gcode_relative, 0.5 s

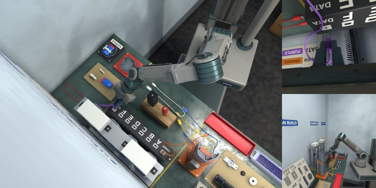R 523 -373 141, 62 -34 -71, 50 87 1, 10. Camera 804 -52 1351, -30 -17 -94, -37 93 -5

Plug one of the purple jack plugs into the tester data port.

G91 G1 X1.2 Y0.2 Z0.5 A0.0 B0.0 C0.0 S0.2
